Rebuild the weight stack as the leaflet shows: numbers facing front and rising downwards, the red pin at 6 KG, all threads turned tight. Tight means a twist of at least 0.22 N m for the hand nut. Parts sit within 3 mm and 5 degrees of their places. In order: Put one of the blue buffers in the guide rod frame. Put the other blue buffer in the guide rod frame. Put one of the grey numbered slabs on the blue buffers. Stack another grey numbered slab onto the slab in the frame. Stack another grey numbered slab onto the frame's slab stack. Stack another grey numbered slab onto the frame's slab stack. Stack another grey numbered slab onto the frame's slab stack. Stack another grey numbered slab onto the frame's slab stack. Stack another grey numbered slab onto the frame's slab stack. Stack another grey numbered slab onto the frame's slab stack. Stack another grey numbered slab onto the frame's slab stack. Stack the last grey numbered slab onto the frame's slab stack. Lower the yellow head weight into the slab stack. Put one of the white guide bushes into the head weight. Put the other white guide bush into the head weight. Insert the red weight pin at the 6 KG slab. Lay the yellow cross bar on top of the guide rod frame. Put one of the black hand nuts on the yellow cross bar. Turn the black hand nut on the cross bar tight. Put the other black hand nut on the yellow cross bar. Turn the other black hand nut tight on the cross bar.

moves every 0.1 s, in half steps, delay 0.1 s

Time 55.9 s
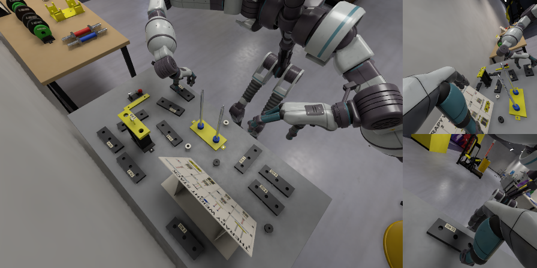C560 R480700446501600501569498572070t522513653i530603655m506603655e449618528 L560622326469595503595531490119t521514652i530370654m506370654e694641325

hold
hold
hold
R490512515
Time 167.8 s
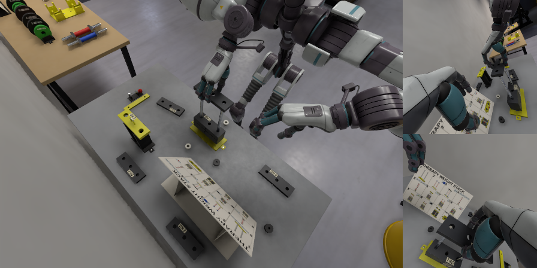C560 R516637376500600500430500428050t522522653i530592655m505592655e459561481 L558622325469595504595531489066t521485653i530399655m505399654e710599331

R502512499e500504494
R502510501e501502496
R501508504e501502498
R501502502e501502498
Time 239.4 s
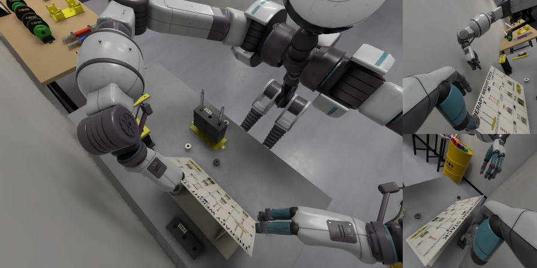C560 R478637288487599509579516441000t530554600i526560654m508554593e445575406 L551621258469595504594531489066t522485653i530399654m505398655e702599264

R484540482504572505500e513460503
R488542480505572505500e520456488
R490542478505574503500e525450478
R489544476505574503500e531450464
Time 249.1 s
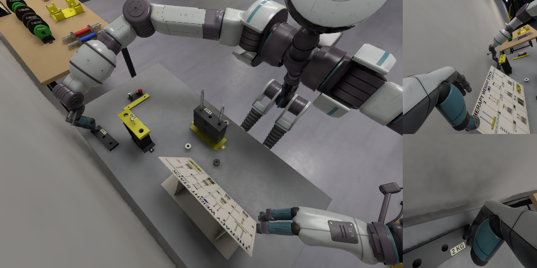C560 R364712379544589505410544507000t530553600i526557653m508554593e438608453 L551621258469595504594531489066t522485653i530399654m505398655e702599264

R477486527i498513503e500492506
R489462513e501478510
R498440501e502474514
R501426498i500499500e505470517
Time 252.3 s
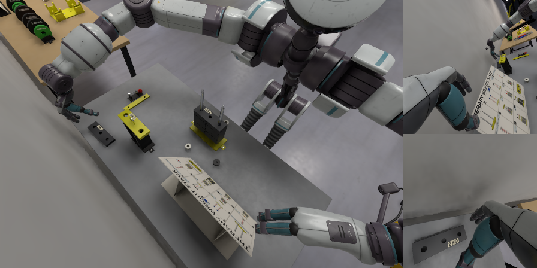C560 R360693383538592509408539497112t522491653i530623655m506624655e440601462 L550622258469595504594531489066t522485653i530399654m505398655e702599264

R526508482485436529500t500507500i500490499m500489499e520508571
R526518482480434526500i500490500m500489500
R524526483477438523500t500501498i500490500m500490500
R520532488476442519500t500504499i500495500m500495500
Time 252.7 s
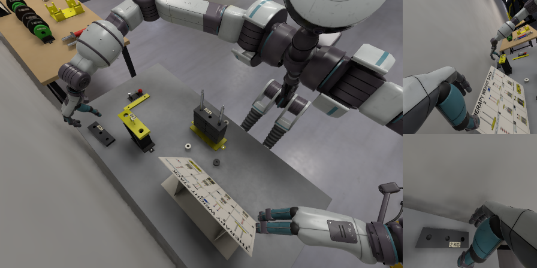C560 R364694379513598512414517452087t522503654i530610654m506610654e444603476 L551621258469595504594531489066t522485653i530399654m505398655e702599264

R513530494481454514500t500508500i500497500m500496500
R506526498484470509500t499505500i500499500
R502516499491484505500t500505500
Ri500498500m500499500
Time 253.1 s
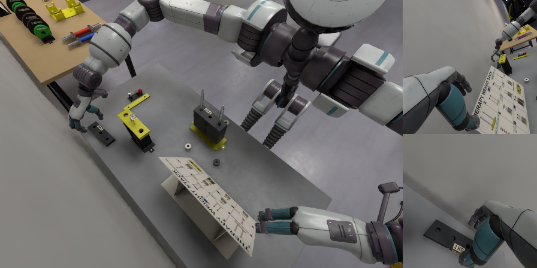C560 R367700377499600501434500425075t522509653i529604655m506604654e447608485 L551621258469595504594531489066t522485653i530399654m505398655e702599264

Rt500511500i500492500m500496500
R500502500t500502500i501500500m500501500
Ri500502500m500501500
Ri500504500
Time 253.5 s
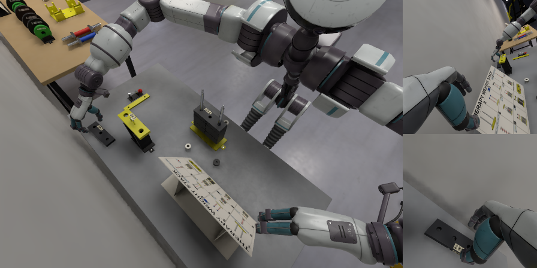C560 R367701377498600499436499423064t522516653i530599655m506601655e447608485 L551622258469595504594531489066t522485653i530399654m505398655e702599264

hold
hold
R515510487
R529524477e495496489
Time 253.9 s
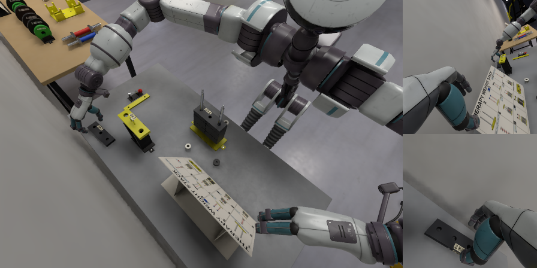C560 R367701377499600499436498423070t521513653i530603655m506603655e447608485 L551621258469595504595531489066t522485653i530399654m505398655e702599264

R527540478500500500500
R518546484
R509546495
R502536499
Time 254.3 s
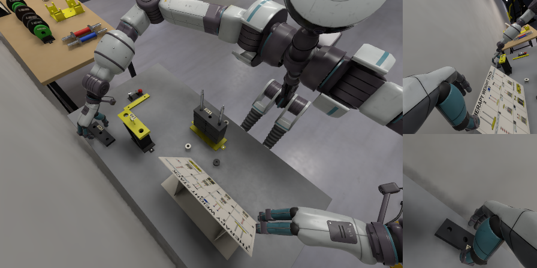C560 R372709373499600499436499423070t521513653i530603655m506603655e446609482 L551622258469595504595531489066t522485653i530399654m505398655e702599264

R500528500
R502520499
R502510499
R500506500
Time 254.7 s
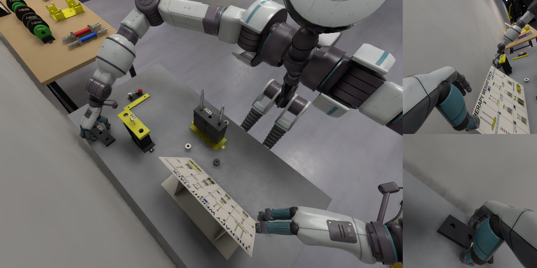C560 R372714373499600499436499423070t521513653i530603655m506603655e445611480 L551621258469595504594531489066t522485653i530399654m505398655e702599264

hold
hold
Rt501503500i500498500m500498500
Rt501506500i500495500m500495500
Rt501510500i500492500m500492500
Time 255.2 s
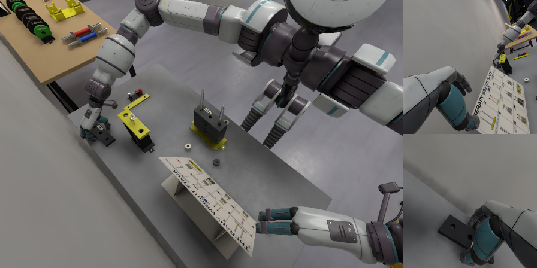C560 R372714372499600500436499423070t521513653i530603655m506603655e445611480 L551621258469595504594531489066t522485653i530399654m505398655e702599264

Rt501513500i500490500m500490500
Ri500489500m500489500
Rt500511500i500500499m500500499
Rt500505499i500496499m500498499
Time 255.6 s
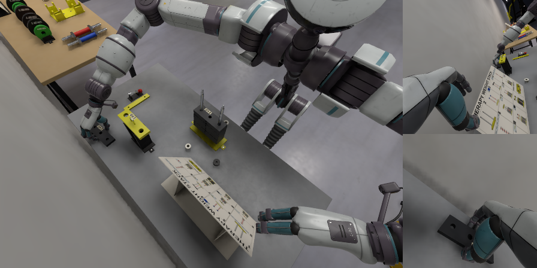C560 R372714372499600500436499423053t521520653i530594655m506594655e445611480 L551621258469595504594531489066t522485653i530399654m505398655e702599264

Rt502519497i500488498m500494498
Rt503531493i500478496m500488497
Rt503535491i500476494m500487496
Rt503536491i500475494m500486497
R499502502
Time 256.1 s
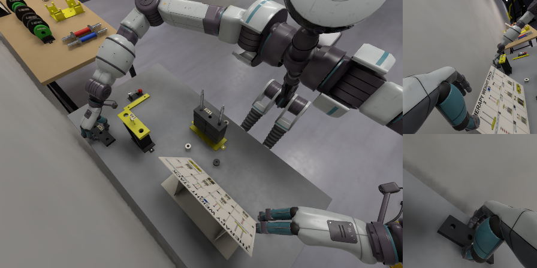C560 R372714372499600500436499423050t521522653i530592654m505593654e445611480 L551621258469595504594531489066t522485653i530399654m505398655e702599264

R499498502t503536490
hold
hold
R500494500
R500486500
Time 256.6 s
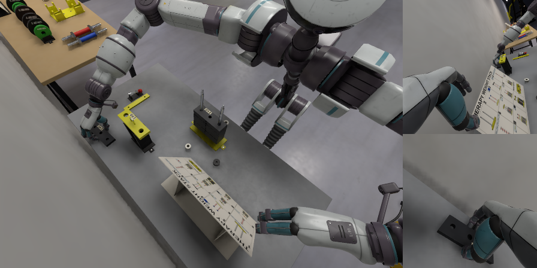C560 R372714372499600499436499423050t522522653i530592655m505593655e445611480 L551622258469595504595531489066t522485653i530399654m505398655e702599264

R500472500
R499454498
R501448498e506482513
R502448499
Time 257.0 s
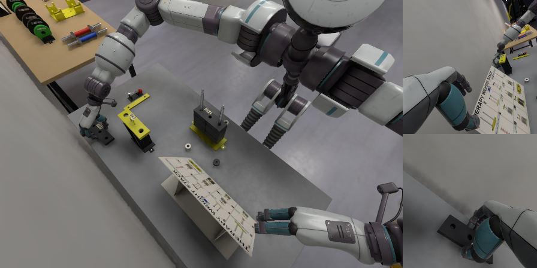C560 R372710373499600499436499423050t521522653i530592655m505593655e446610482 L550622258470595504595531489066t522485653i530399654m505398655e702599264

R502464499
hold
hold
R500494500
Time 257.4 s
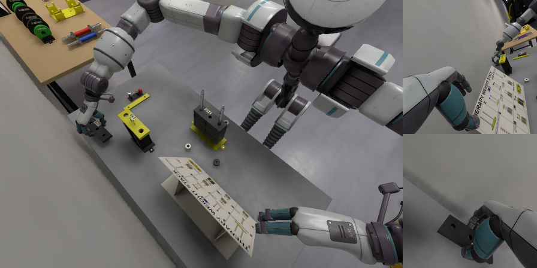C560 R372704373499600499436499423050t521522653i530592655m505593655e447608484 L551621258469595504595531489066t522485653i530399654m505398655e702599264

R502488499
R510468493
R520442484
R534416467
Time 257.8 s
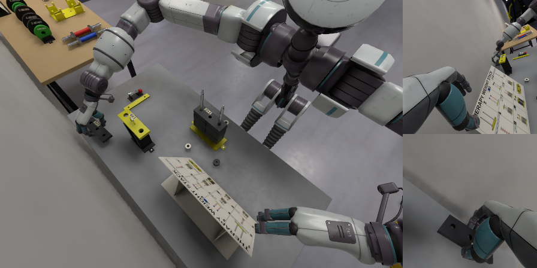C560 R373703372499600499436499423050t521522653i530592655m505593655e447608484 L550622258470595504595531489066t522485653i530399654m505398655e702599264

R551402452e501476502
R565400444e499470496
R573402440
R578406439
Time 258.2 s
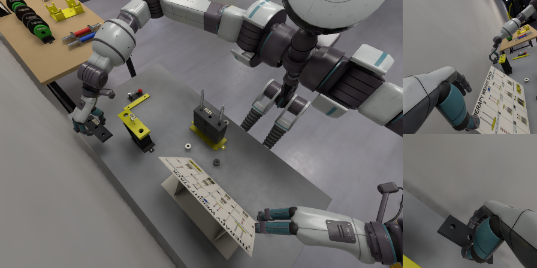C560 R382685363499600499436498423050t521522653i530592655m505593655e448604485 L550622258470595504595531489066t522485653i530399654m505398655e702599264

R583412439499502498500
R585414441e494470479
R590416442e492464471
R591418441502500499500e490464465
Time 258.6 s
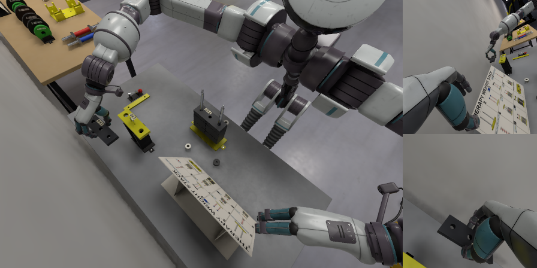C560 R400667350499600499435498424050t521522653i530592655m505593655e447599483 L550622258470595504595531489066t522485653i530399654m505398655e702599264

R596424442502502499500i499475494m501486496e489466460
R598426443e489464455
R601428445e489462455
R604436448502502499500e489462447
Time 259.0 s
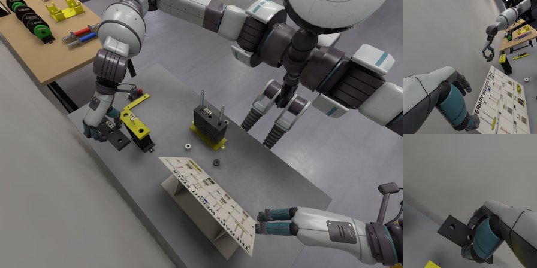C560 R420651338499600499434498425050t521522653i530592655m506593655e445591475 L550621258469595504595531489066t522485653i530399654m505398655e702599264

R606434447501502502500e491454440
R609442451e494452435
R611440450500502500500e498444432
R614446454e500446425
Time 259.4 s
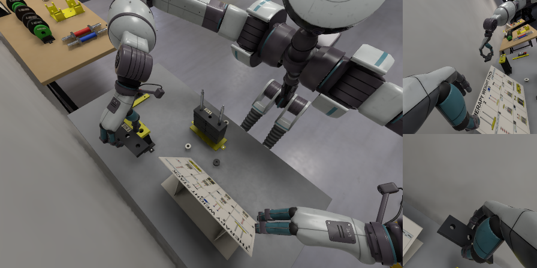C560 R442639327498600500433498425050t521522653i530592655m506592655e443582463 L550622258470595504595531489066t522485653i530399654m505398655e702599264

R617454457502502499500e503446420
R620458460e507446415
R620462462502502499500e511446412
R623468465e516444410
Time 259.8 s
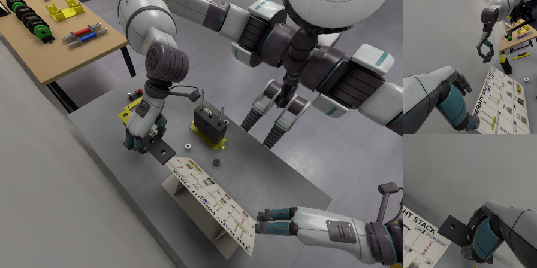C560 R467630318498600500432499427050t521522653i530592655m506592655e443571446 L550622258470595504595531489066t522485653i530399654m505398655e702599264

R624476467500502500500e523444404
R621488472501502502500e527448403
R611496479502502501500e528456409
R582508487502502499500e524472429
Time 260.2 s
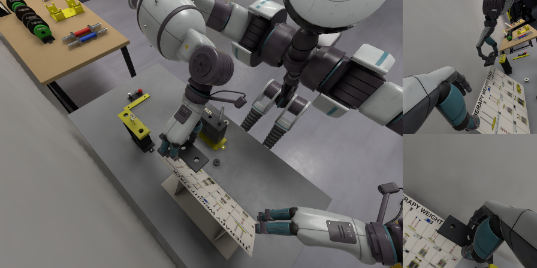C560 R493627311497600501431498428050t521522653i530592655m506592655e448560426 L551622258470595504595531489066t522485653i530399654m505398655e702599264

R552512494e514486454
R523506500499502498500
hold
R499494502
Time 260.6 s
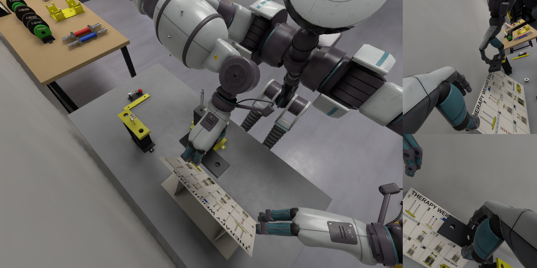C560 R506630309497600502430499429050t521522653i530592655m506592655e451556414 L551622258469595504595531489066t522485653i530399654m505398655e702599264

hold
hold
R502492499 B496497500
B488491500
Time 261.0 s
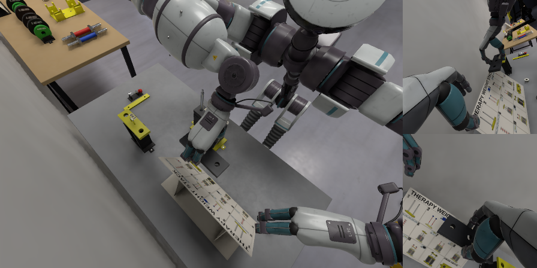C560 R506630310497600502429499429050t521522653i530592655m506592655e451556415 L551622258469595504595531489066t522485653i530399654m505398655e702599264

B479485500
B471479500
B464473500
B458469501
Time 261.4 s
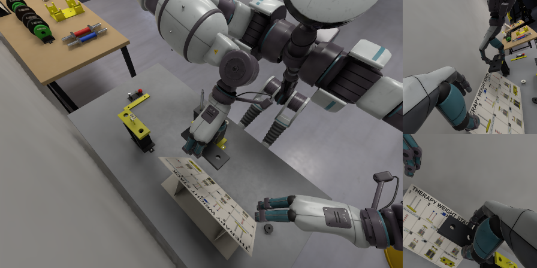C560 R507630318497600502429500429050t521522653i530592655m506592655e452556424 L552622266470595504595531489066t522485653i530399654m505398655e703599274

B455467501
B453466500
B452465500
B453466500
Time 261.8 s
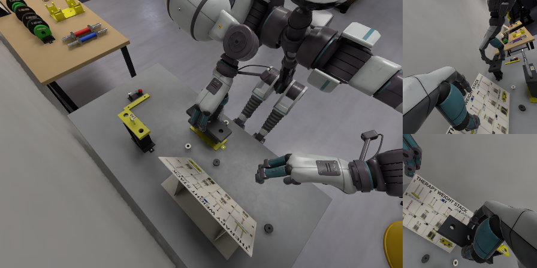C560 R511630342497600502430499429050t521522653i530592655m506592655e456556447 L555622291469595504595531489066t522485653i530399654m505398655e706599297

B456468501
B461471501
B466475500
B473480500
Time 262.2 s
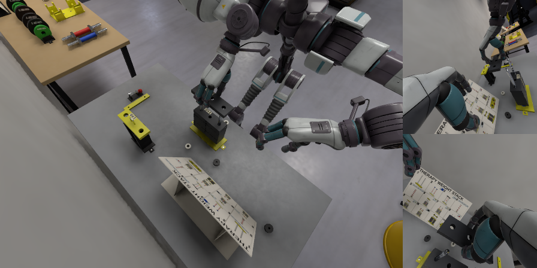C560 R515629367497600501430499429050t521522653i530592655m506592655e459556471 L559621315469595503595531489066t522485653i530399654m505398655e710599321

B481486500
B490492500
Rt504537490m500486495
hold
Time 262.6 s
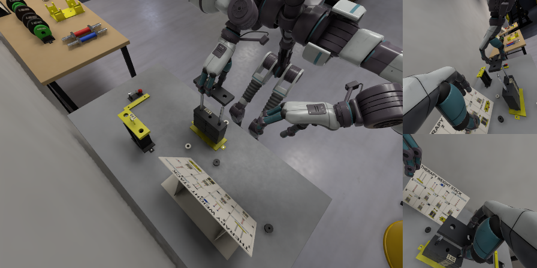C560 R516629378497600501430499429050t521522653i530592655m506592655e460556482 L560621326469595503595531489066t522485653i530399654m505398655e711599332

hold
hold
hold
hold
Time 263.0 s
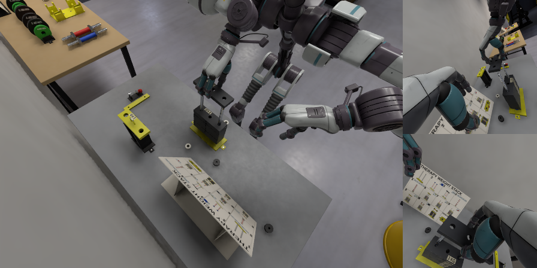C560 R516630376497600502430499429050t522522653i530592655m506592655e460556481 L560622324469595504595531489066t522485653i530399654m505398655e711599332

hold
hold
hold
hold
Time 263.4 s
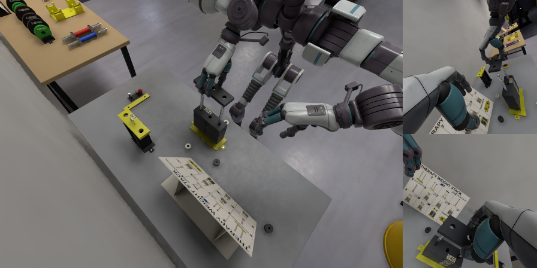C560 R516630377497600502430499429050t522522653i530592655m506592655e460556482 L560622325469595504595531489066t522485653i530399654m505398655e711599332

R502502499499498498500
R503510497499496496500
R501516496
R501512496499498496500
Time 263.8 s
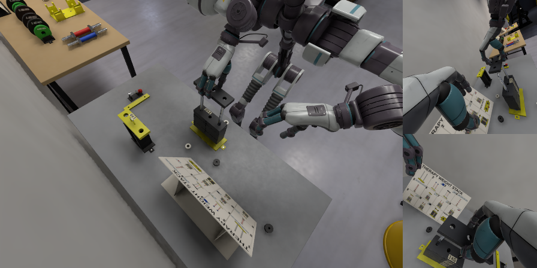C560 R516631376499600501431500428050t522522653i530592655m506592655e460558481 L560622325469595504595531489066t522485653i530399654m505398655e711599332

R501504498
R502496499
hold
hold
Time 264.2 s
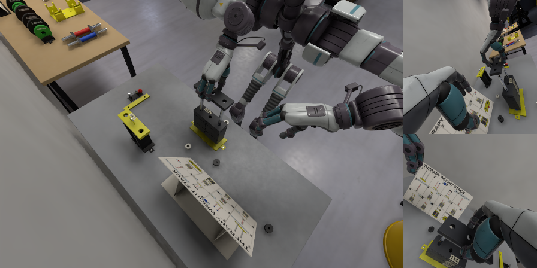C560 R516634375500600501431501427050t522522653i530592655m506592655e459560481 L560622325469595504595531489066t522485653i530399654m505398655e711599332

hold
hold
R500504500t502537490
R501516502
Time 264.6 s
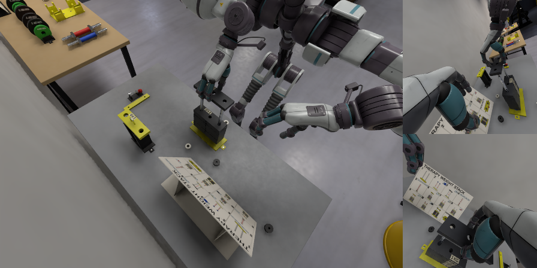C560 R516634375500600501431501427050t522522653i530592655m506592655e459560481 L560622325469595504595531489066t522485653i530399654m505398655e711599332

R501522502
R501520502e498508494
R501516502e499504496
R502510501e499504496
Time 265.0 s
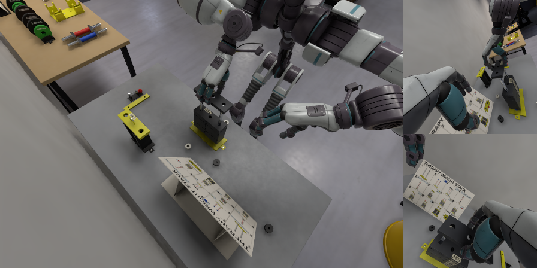C560 R516640375500600501431501427050t522522653i530592655m506592655e458562480 L560622325469595504595531489066t522485653i530399654m505398655e711599332

R502506501e501504496
R501506502e499504498
hold
R500498500
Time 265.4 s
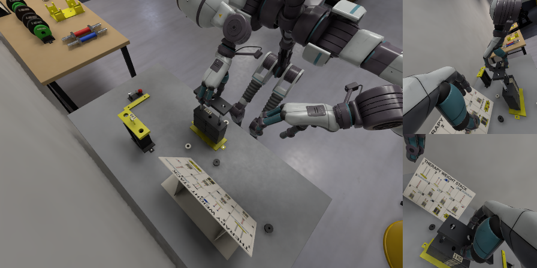C560 R516643376500600501431501427050t522522653i530592655m506592655e457564479 L560621325469595504595531489066t522485653i530399654m505398655e711599332

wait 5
R501492502
hold
hold
hold
R502518501
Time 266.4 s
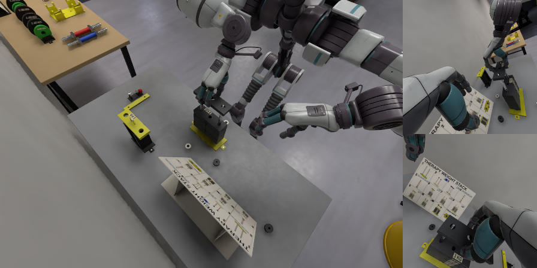C560 R516643376500600501431501427050t522522653i530592655m506592655e457564479 L560622325469595504595531489066t522485653i530399654m505398655e711599332

R502544501e496522485
R500568500e494532479
R500574500e494538477
R501574502e492538479
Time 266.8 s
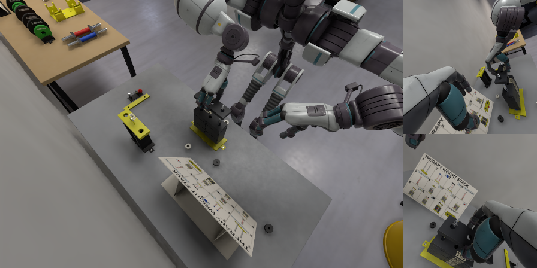C560 R516652375500600501431501427050t522522653i530592655m506592655e456568476 L560622325469595504595531489066t522485653i530399654m505398655e711599332

R502562501e496536478
R502548501e496528485
R501536502t501537490m501486496e497520490
R500522500
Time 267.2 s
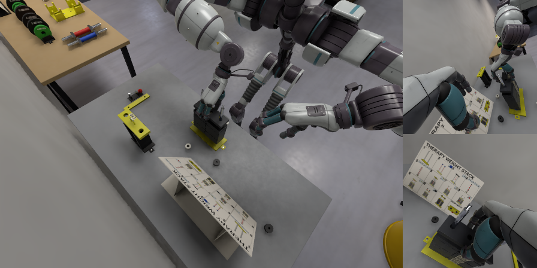C560 R516667376500600501431501427050t522522653i530592655m506592655e455577472 L560622325470595504595531489066t522485653i530399654m505398655e711599332

R501516502
R501504502
hold
hold
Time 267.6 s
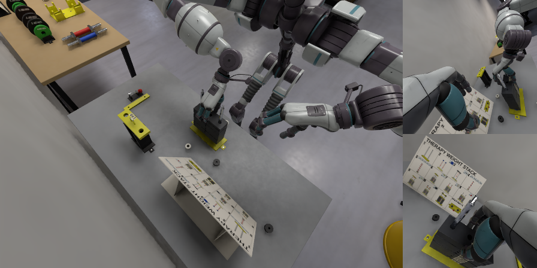C560 R516672376500600501431501427050t521522653i530592655m506592655e454580471 L560622325469595504595531489066t522485653i530399654m505398655e711599332

R502496499
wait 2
R500500500t501528494i499482496m500490497
Rt500510499i500494499m500496499
R501500502500500500500t500499500i500501500m500501500
hold
Ri500501500m500501500
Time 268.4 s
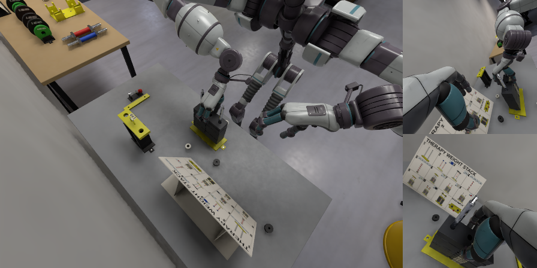C560 R516672376500600500431500428052t521520653i530593655m506593655e454580470 L560622325469595504595531489066t522485653i530399654m505398655e711599332

Rt500500499
Rt500498500i500502500m500503500
Rt500494500i500506500m500507500
Rt500493500i500510499m500509499
Rt500496500i500506500m500505500
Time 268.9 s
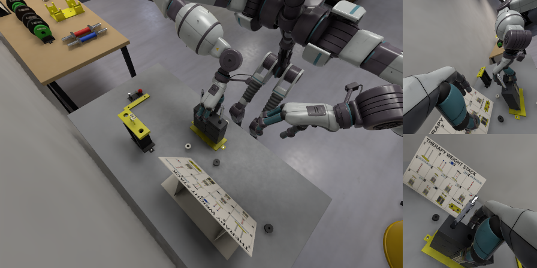C560 R516672376500600500431500428059t521518653i530597655m506597655e454580470 L560622325469595504595531489066t522485653i530399654m505398655e711599332

Rt500499500i500501500m500501500
hold
R500496500t500501500m500499500
R500472500
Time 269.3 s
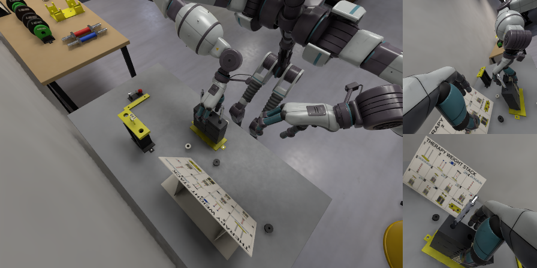C560 R516672376500600501431501428068t521514653i530602655m506602655e454580470 L560622325469595504595531489066t522485653i530399654m505398655e711599332

R500444500e506464515
R500430500e509454518
R501430498t500498500i500502500m500501500e507460519
R495450491t500497500i500503500m500503500e507472510
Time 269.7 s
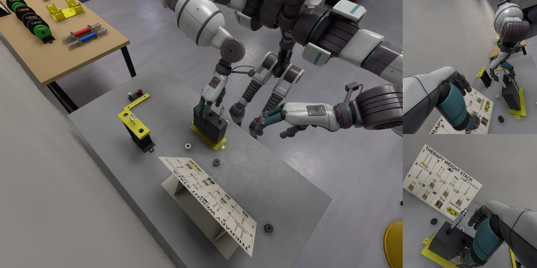C560 R516660376500600500431500428067t521514653i530601655m506602655e455574473 L560621325469595504595531489066t522485653i530399654m505398655e711599332

R486468479
R467484457
R449490435e503504487
R428492422e503504487
